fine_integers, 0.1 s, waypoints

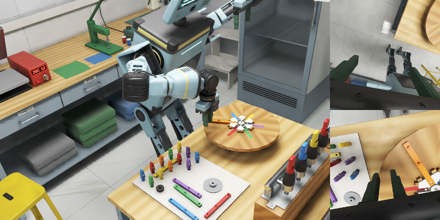R 379 -232 136, 0 0 -100, 3 100 0, 24. L 276 256 400, 0 0 -100, 0 -100 0, 110. Base. Camera 1028 -1241 1023, -55 62 -56, 78 61 -8
37864,-23227,13601,-440,-31388,-3,2375,27614,25625,39991,31388,19,19,11000,0,0,0

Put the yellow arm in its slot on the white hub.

34774,-34050,12098,-12895,-28639,141,2375,27650,25659,39955,31399,23,10,11000,10,48,0
